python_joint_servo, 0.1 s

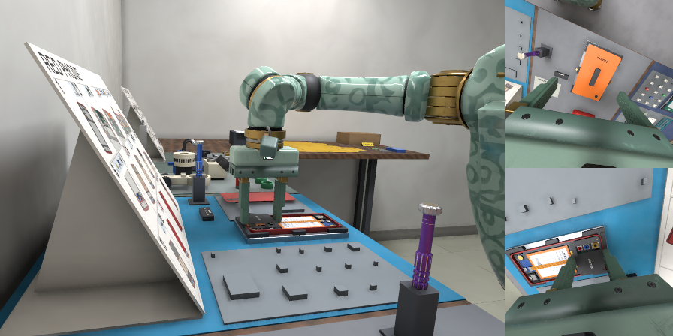R joints 111 54 -95 106 -123 105 -63, 543 -271 29, 0 0 -100, 99 -15 0, 50. L joints 138 44 -95 97 159 -128 101, 535 224 234, 0 0 -100, 0 100 0, 110. Torso joints 142. Base. Camera 807 268 221, -40 -90 -18, -91 40 5
right.servo_j([1.938, 0.948, -1.657, 1.854, -2.146, 1.829, -1.095])
right.gripper.move(0.050)
left.servo_j([2.415, 0.766, -1.656, 1.697, 2.776, -2.242, 1.763])
left.gripper.move(0.110)
torso.move(0.142)
base.move(0.000, 0.000, 0.000)

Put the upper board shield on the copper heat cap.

right.servo_j([1.937, 0.947, -1.657, 1.855, -2.146, 1.829, -1.093])
right.gripper.move(0.065)
